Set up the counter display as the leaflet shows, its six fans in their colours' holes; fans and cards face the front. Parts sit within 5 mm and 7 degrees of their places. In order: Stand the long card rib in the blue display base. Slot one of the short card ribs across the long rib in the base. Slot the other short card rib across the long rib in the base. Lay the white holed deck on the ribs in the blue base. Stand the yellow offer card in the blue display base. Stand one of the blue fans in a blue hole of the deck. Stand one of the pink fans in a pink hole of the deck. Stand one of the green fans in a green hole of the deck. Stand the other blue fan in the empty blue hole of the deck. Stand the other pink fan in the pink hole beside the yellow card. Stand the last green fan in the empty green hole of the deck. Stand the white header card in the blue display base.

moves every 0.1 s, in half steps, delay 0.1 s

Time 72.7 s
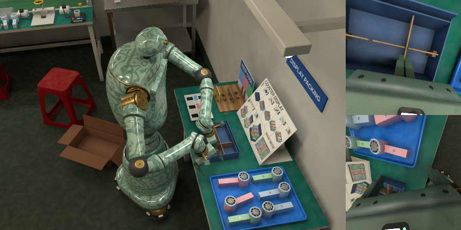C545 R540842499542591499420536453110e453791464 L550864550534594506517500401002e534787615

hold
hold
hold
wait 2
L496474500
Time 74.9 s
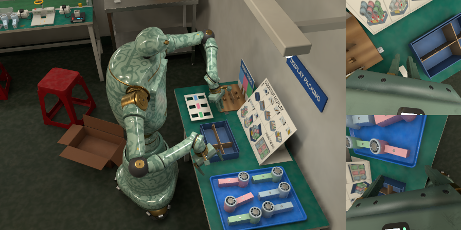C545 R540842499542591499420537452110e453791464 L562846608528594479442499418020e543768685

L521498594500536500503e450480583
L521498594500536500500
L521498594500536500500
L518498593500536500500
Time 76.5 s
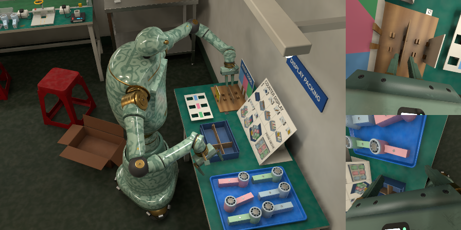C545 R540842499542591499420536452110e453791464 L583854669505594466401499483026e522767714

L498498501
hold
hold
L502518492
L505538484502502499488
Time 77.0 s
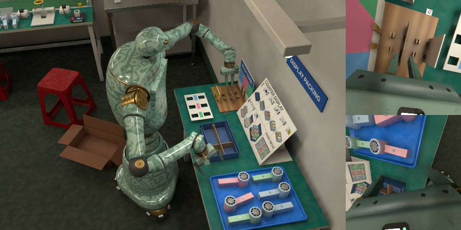C545 R540842499542591499420536452110e453791464 L583854670505594466401499483026e522767714

L504542486
L502536495
L500522500
hold
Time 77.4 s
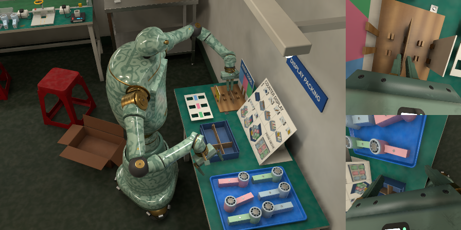C545 R540842499542591499420536453110e453791464 L584862667504594466401499484014e526771710

hold
L500498500500500500486
hold
hold
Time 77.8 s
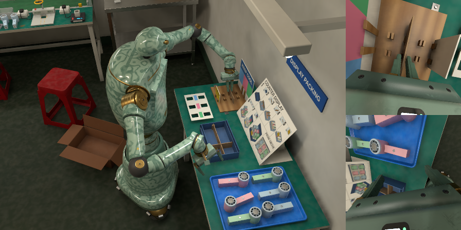C545 R540842499542591499420536452110e453791464 L584863667504594466401499484012e526771710

hold
hold
hold
L498472501
L497444499
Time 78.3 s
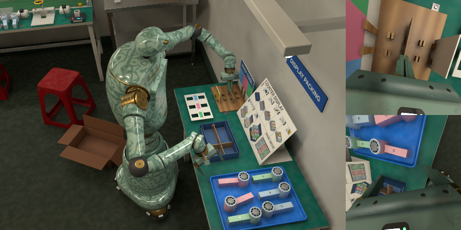C545 R540842499542591499420536452110e453791464 L584863667504594466401499484002e526771710

L491430496
L476424490
L451432477
L428444465
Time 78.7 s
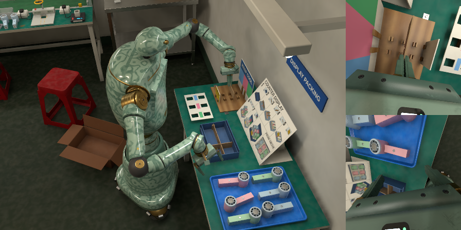C545 R540842499542591499420536452110e453791464 L582849666505594467401499484002e521765715

L424460451498490501500
L434472436499480503500e484486512
L455486429499474503500
L474498425501468502500
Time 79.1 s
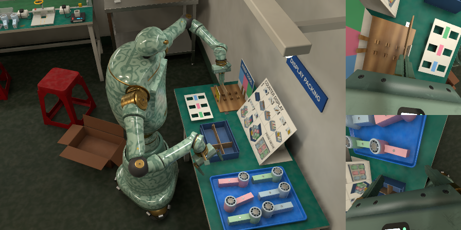C545 R540842499542591499420536452110e453791464 L567839655508594467403499476002e514761721

L481502426501464502500
L482504427498462501500
L485504428498462501500
L485502428501464502500
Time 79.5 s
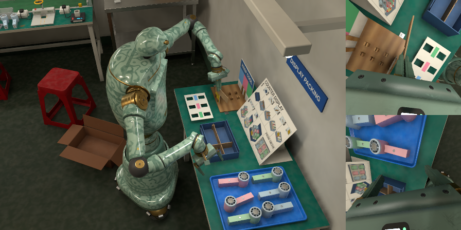C545 R540842499542591499420536452110e453791464 L562839639515594471412499452002e521760715

L483502429501464502500
L485502428500462500500
L482504427500462500500e554504428
L483504429500464500500
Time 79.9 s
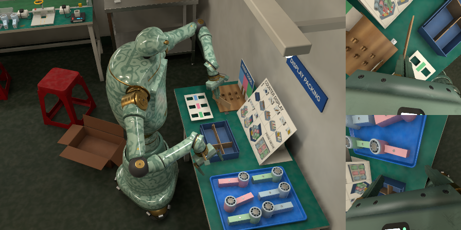C545 R540842499542591499420536452110e454791464 L558840623522595477429499429002e533762702

L483502429501464502500
L484502431501464502500
L483502429500462500500
L481502430500464500500
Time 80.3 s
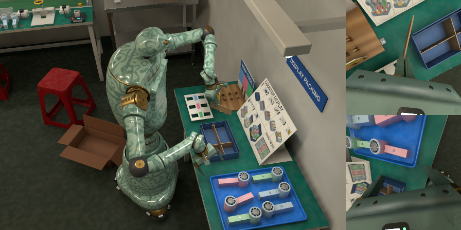C545 R540842499542591499420536452110e454791464 L555841607527595484452499412002e544764684

L481504430501464502500
L483502429500464500500
L481502430500464500500e509508406
L481502430500464500500e502508405
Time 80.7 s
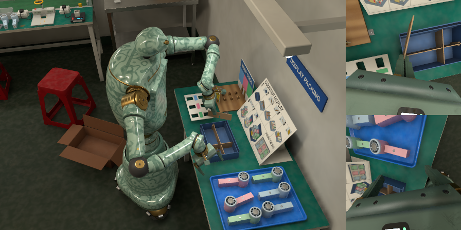C545 R540842499542591499420536452110e454791464 L551842591530595493479500402002e549767663

L481502430501464502500
L481504433501466502500
L486510446500472500500
L490516462499480498500
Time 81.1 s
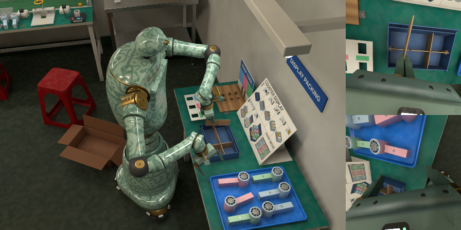C545 R540842499542591499420536453110e454791464 L547842575530595503506501400002e548770642

L494522478498490501500
L497526490498496501500
L499518498
hold
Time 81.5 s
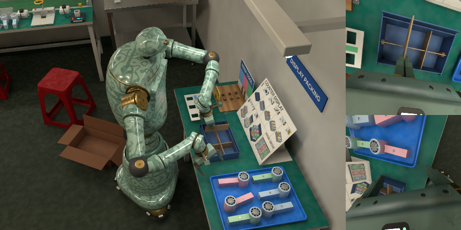C545 R540842499542591499420536452110e454791464 L545847569529596505517500401002e546774635

hold
L498500501
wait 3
L500500500
L501504502500498500500
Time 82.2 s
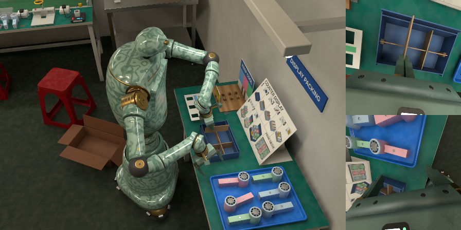C545 R540842499542591499420536453110e453791464 L545848569529595505516500401002e545775635

L501508502
L501508502
L500506500
L500506500
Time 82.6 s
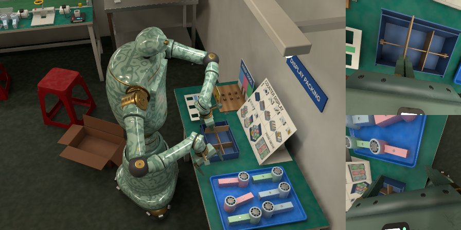C545 R540842499542591499420536453110e453791464 L546850570529595505517500401002e545776635

L503504501
L506502503
L506502503
L503504501501500497500
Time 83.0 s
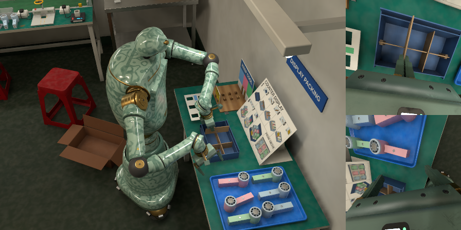C545 R540842499542591499420537453110e453791464 L547851570529595505517500401002e545776635

L497506499500500496500
L496508500502500495500e497496490
L497510499502500495500e498492488
L497510499e499494489
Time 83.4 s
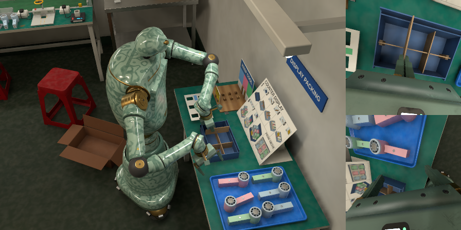C545 R540842499542591499420536453110e453791464 L547852570532595506517500401002e545776634

L497508499501500497500e498496492
Le499496494
L498500501
hold
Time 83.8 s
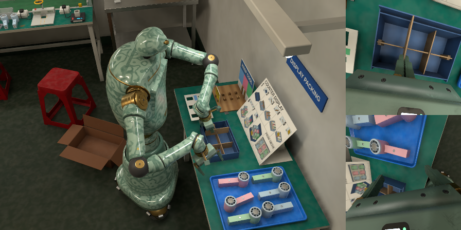C545 R540842499542591499420536452110e453791464 L546854570534594506517500401002e544775632

hold
L499512503
L499526503
L500532500
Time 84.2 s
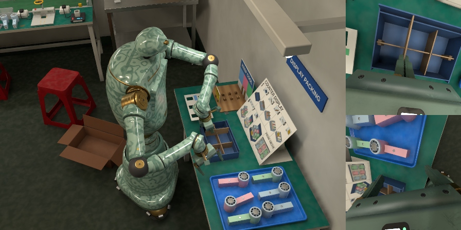C545 R540842499542591499420537452110e453791464 L546856570534594506517500401002e544776632

L500530500
L500528500
L498526501
L498516501
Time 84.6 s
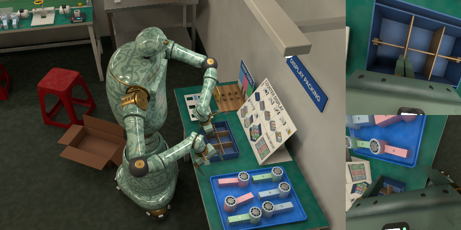C545 R540842499542591499420536453110e453791464 L547863570534594506517500401002e543781631

hold
hold
L500500500
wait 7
L500500500500500500512
hold
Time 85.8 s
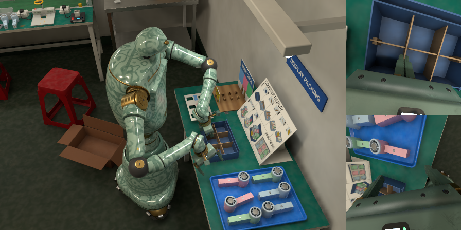C545 R540842499542591499420537453110e453791464 L546864570534594506517500401002e543782631

hold
hold
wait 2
L497474499
L495448498
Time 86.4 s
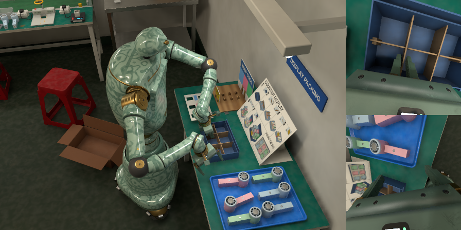C545 R540842499542591499420537453110e453791464 L546864570534594506517500401014e543782631

L492432502
L491430508500504500504
L489450522500516500500
L489474538500526500506
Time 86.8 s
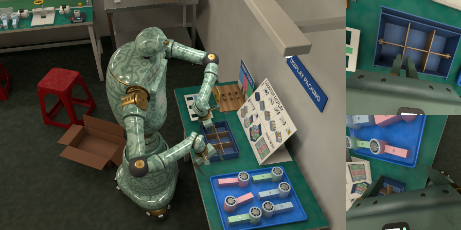C545 R540842499542591499420537453110e453791464 L545851570534594505516500401016e545773633

L492490546500532500500
L491498549500536500503
L489502550500536500500
L489502550500534500504
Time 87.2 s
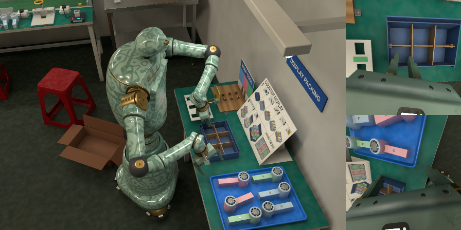C545 R540842499542591499420537452110e453791464 L543847580535594497492500400025e548768644

L489502550502534499500
L489502550503536501504
L488502548501534502500
L487502551500534500503
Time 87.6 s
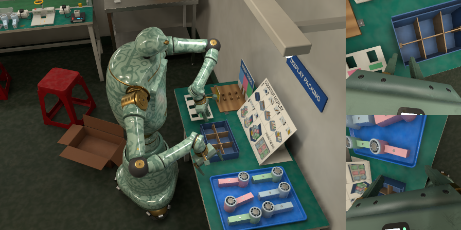C545 R540842499542591499420537453110e453791464 L540848591533594488465500406033e549766658

L489502550500534500500
L488502548500534500504e489482561
L488500548500536500500
L487500551500536500504
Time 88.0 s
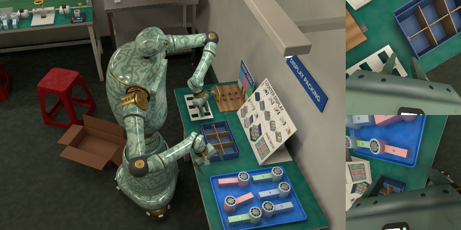C545 R540842499542591499420537453110e453791464 L538848602528594480442500419040e547763672

L487502551500534500500
L487502551500534500503e472492569
L487502551502534499500e466500574
L487502551503536501504e460504575
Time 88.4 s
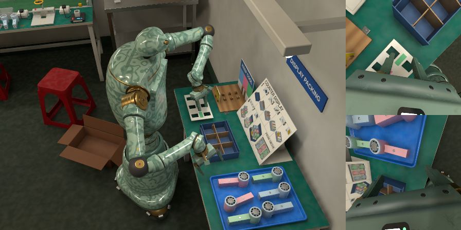C545 R540842499542591499420537452110e453791464 L535849613522594473422500438047e542760688

L487502551501536502500e454502574
L486502552500534500504e452500569
L487500551500534500500e449498563
L486504549500534500500e448504555
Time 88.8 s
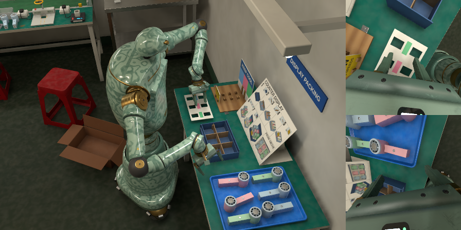C545 R540842499542591499420537452110e453791464 L532849625513594468408500461055e532761704

L490518540500528500500e459514541
L493532529500520500500e474524524
L495538516500512500500e489528509
L497536506e497530502
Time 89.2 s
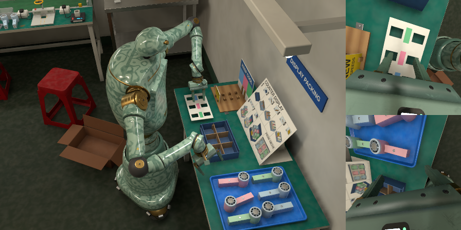C545 R540842499542591499420537452110e453791464 L530853633506594466402500482055e523763714

L498522501e500520500
Le500508500
hold
hold
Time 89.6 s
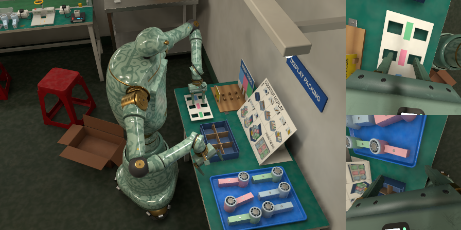C545 R540842499542591499420536452110e454791464 L530858634505594466401500483055e522768714

hold
L500518500e501516497
L500538500501502502493e503532494
L500542500e502536492
L501536502e496532497
